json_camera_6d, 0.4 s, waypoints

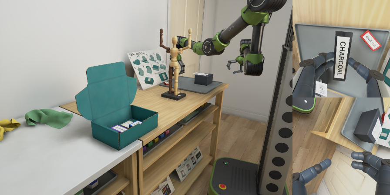R 702 -218 1657, -59 72 37, -80 -57 -17, 42, tips 0 -30 129, 12 29 131, -12 29 130. L 253 -199 1574, 21 96 17, -76 5 65, 30, tips 0 24 145, 12 -24 146, -12 -24 146. Base. Camera 436, -1 -95 -32
{"right": {"position": [0.702, -0.218, 1.657], "rotation": [-0.090, 0.402, -0.911, -0.802, -0.572, -0.173], "gripper": 0.042, "thumb": [0.000, -0.030, 0.129], "index": [0.012, 0.029, 0.131], "middle": [-0.012, 0.029, 0.130]}, "left": {"position": [0.253, -0.199, 1.574], "rotation": [-0.616, 0.264, -0.742, -0.759, 0.050, 0.649], "gripper": 0.030, "thumb": [0.000, 0.024, 0.145], "index": [0.012, -0.024, 0.146], "middle": [-0.012, -0.024, 0.146]}, "base": [0.000, 0.000, 0.000]}

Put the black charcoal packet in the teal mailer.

{"right": {"position": [0.702, -0.218, 1.657], "rotation": [-0.089, 0.401, -0.912, -0.802, -0.572, -0.173], "gripper": 0.042, "thumb": [0.000, -0.030, 0.129], "index": [0.012, 0.030, 0.131], "middle": [-0.012, 0.029, 0.130]}, "left": {"position": [0.253, -0.211, 1.570], "rotation": [-0.623, 0.260, -0.738, -0.746, 0.088, 0.660], "gripper": 0.016, "thumb": [0.000, 0.009, 0.140], "index": [0.012, -0.013, 0.143], "middle": [-0.012, -0.013, 0.143]}, "base": [0.000, 0.000, 0.000]}
